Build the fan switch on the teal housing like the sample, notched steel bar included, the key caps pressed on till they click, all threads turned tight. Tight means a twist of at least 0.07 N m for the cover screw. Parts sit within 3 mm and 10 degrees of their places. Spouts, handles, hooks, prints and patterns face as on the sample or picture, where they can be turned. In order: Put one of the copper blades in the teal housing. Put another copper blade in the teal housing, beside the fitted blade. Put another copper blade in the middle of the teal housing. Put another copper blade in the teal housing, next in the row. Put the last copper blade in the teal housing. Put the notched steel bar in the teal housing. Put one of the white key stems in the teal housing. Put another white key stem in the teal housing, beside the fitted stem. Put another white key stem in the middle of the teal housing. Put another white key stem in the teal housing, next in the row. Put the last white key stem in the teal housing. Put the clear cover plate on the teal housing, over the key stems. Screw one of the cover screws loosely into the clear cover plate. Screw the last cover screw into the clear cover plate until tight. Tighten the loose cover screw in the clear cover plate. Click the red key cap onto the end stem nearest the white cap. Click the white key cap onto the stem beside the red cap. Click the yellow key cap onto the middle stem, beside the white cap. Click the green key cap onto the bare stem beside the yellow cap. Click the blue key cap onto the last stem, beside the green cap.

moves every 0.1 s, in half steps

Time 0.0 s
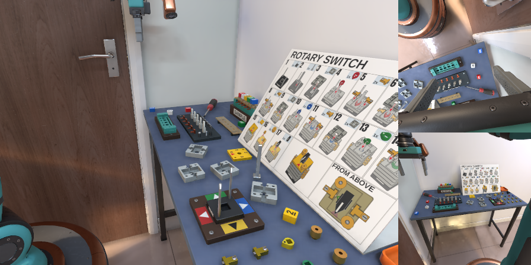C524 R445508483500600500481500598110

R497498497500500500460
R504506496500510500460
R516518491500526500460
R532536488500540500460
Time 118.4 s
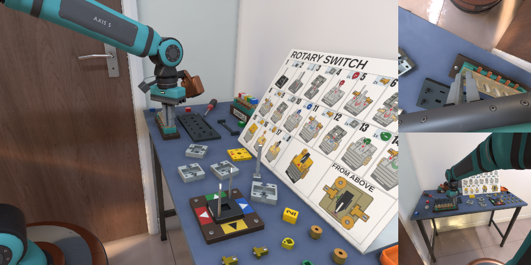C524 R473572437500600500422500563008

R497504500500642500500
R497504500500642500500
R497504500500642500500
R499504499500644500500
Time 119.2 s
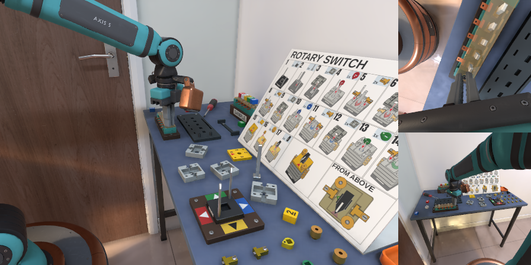C524 R473572437500600500564500577008

R499504499500642500500
R499504499500644500500
R499504499500644500500
R499506499500642500500
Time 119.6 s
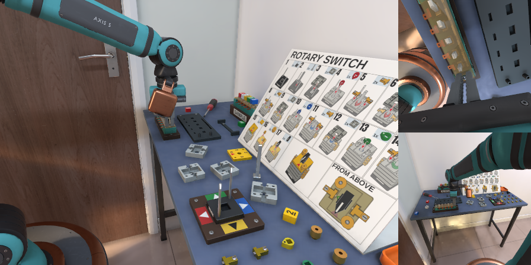C524 R473572437500600500600500508008

R499506499500638500500
R499506499500632500500
R499506499500608500500
R499506499500580500510
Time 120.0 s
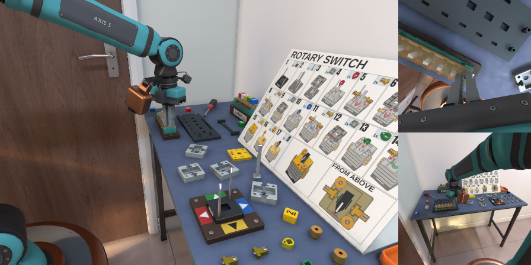C524 R473572437500600500582500443008

R499506499500548500504
hold
hold
hold
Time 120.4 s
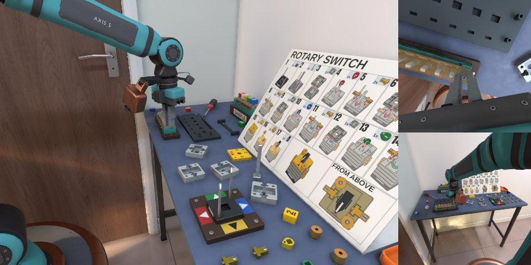C524 R473572437500600500573500432012

hold
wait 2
R499506501500472500500
R499506501500438500500
R499506501500402500500
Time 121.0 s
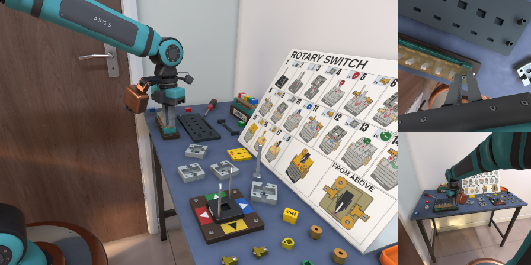C524 R473572437500600500581500442012

R497506500500380500500
R497506500500366500500
R497506500500360500500
R500506500500360500500
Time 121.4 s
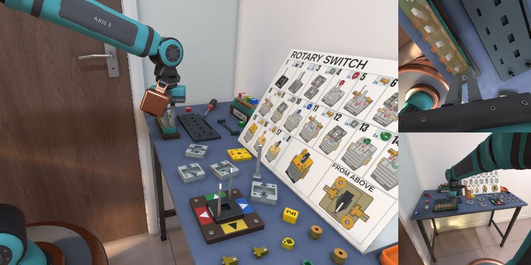C524 R473572437500600500600500509012

R499506501500360500500
R497506503500360500500
R496506501500358500500
R496506501500358500500
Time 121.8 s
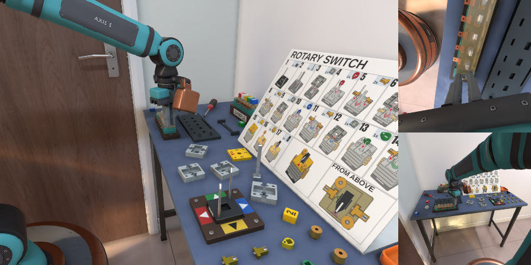C524 R474572437500600500564500577012

R496506501500358500500
R496506498500360500500
R496506498500360500500
R497506497500360500500
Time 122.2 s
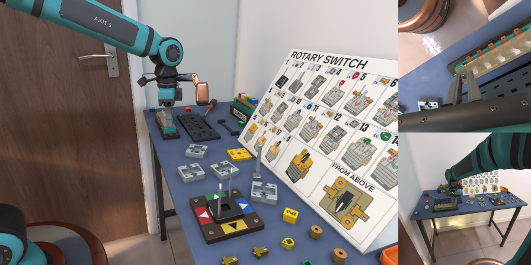C524 R473572438500600500490500599011

R499506499500358500500
R497506500500358500500
R497506500500358500500
R499506499500360500500
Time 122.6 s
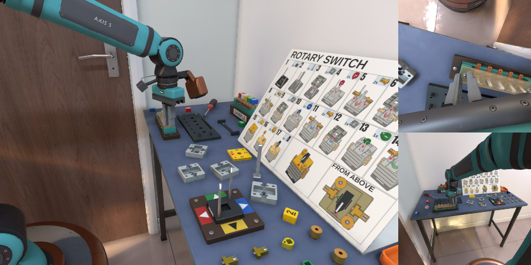C524 R473572438500600500422500562012

R497506497500360500500
R497506497500360500500
R497506497500358500500
R499506499500358500500
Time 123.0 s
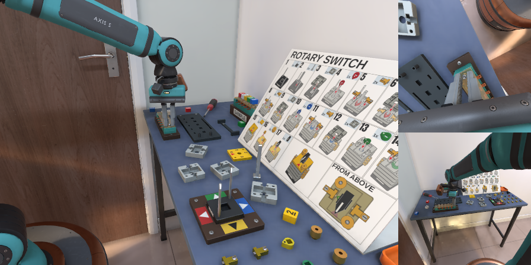C524 R473572438500600500401500488012

R500506497500358500500
R500506497500360500500
R499506499500360500500
R500506500500360500500
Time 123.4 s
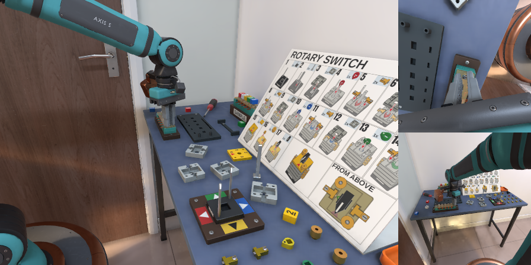C524 R473572437500600500439500421012

R500506500500360500500
R500506500500362500500
R500506500500370500500
R500506500500394500500
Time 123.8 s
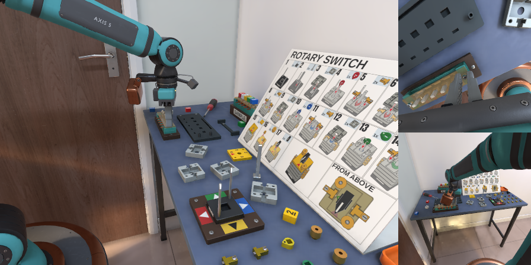C524 R473572437500600500511500401012

R499506501500422500489
R497506500500454500500
hold
hold
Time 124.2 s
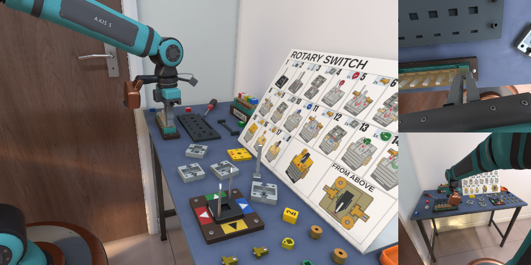C524 R473572437500600500544500410008

hold
hold
R497506500500534500500
R497506500500568500500
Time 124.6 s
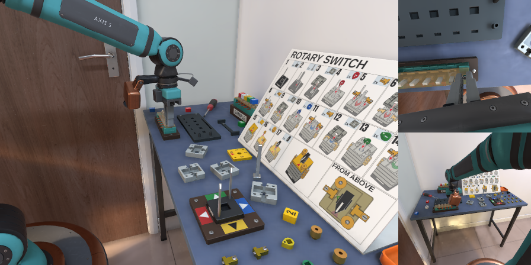C524 R473572437500600500542500409008

R497506500500604500500
R499506499500626500500
R499506499500640500500
R497506500500646500500
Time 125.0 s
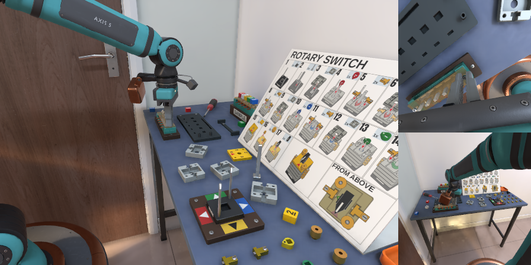C524 R473572437500600500481500402008

R497506500500648500500
R497506500500648500500
R497506500500648500500
R496506498500648500500
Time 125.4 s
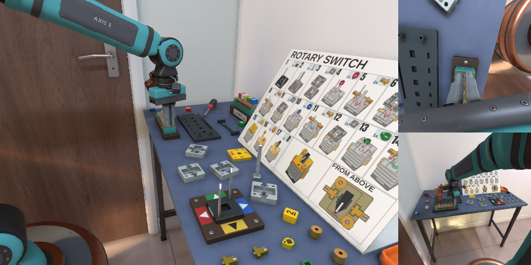C524 R473572437500600500415500447008

R496506498500646500500
R496506498500646500500
R497506500500648500500
R497506500500648500500
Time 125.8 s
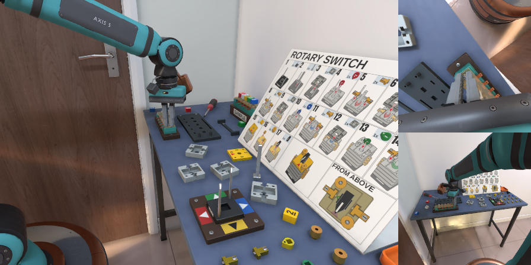C524 R473572437500600500403500526008

R496506501500648500500
R496506501500648500500
R496506501500648500500
R496506501500648500500
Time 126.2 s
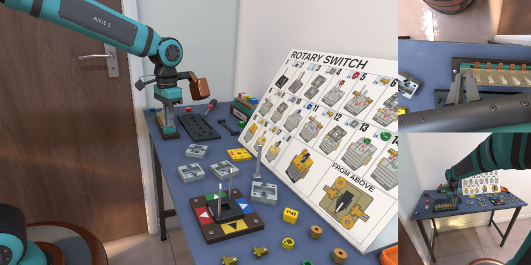C524 R473572437500600500453500588008

R496506501500646500500
R497506500500646500500
R497506500500648500500
R499506501500648500500
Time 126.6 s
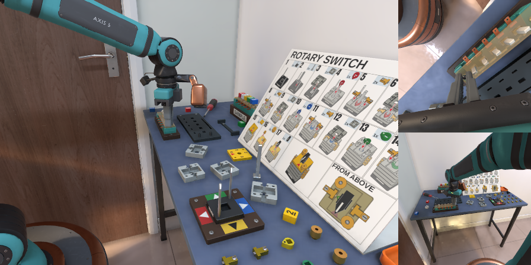C524 R473572437500600500532500595008

R499506501500648500500
R499506501500648500500
R499506501500646500500
R499506501500644500500
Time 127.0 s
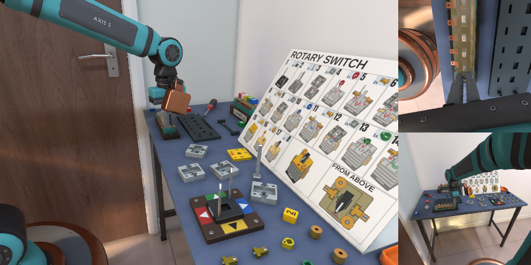C524 R473572437500600500591500541008

R499506501500628500500
R499506501500606500500
R497506500500570500500
R497506500500540500500
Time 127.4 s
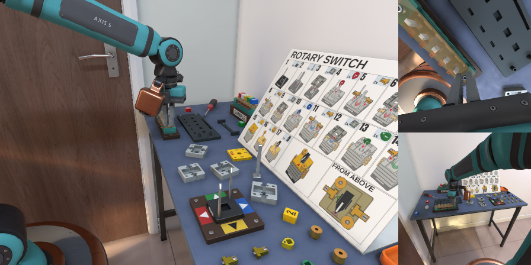C524 R473572438500600500598500481008

hold
R497506500500508500500
hold
hold
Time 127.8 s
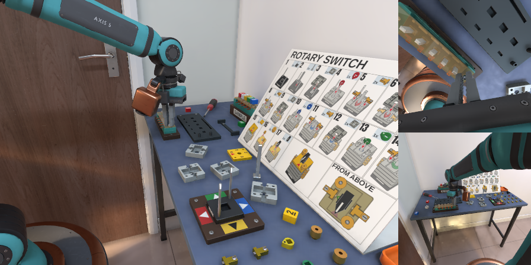C524 R473572438500600500597500475008

R497506500500532500500
R499506499500560500500
R499506499500580500500
R499506499500580500500
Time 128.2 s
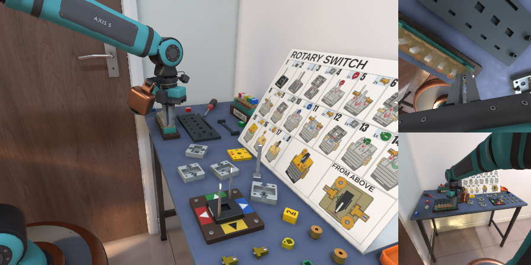C524 R473572437500600500588500452008

R500506500500558500500
R499506501500534500500
hold
hold
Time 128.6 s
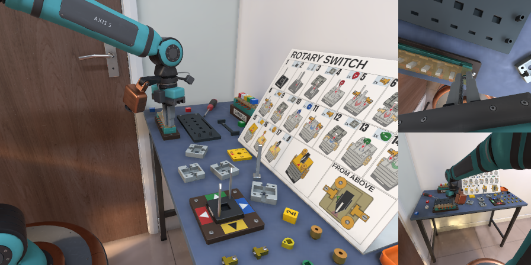C524 R473572437500600500574500433008

hold
hold
R497506500500502500510
R497506500500502500504
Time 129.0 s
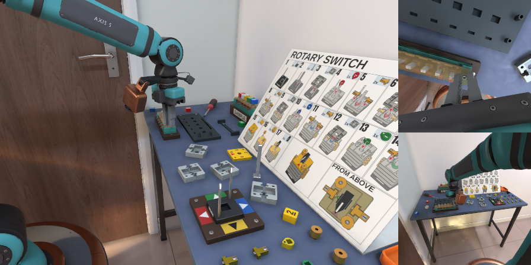C524 R473572437500600500573500432017

R497492500
R497470500
R497460500500484500500
R499464499500454500500
